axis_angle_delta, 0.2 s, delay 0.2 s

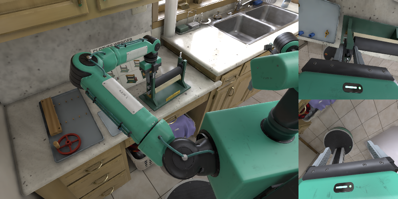R 364 -251 279, 0 0 -100, 0 -100 0, 110. L 616 218 192, -1 0 -100, 47 -88 0, 29. Base. Camera -145 378 856, 67 -13 -73, -20 -98 0

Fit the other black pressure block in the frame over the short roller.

right position: 0.0 0.0 0.0
left position: 0.0 0.0 -1.8; rotation: -0.67 -0.72 0.17 0.1; gripper: 2.4
base: 0.0 0.0 0.0
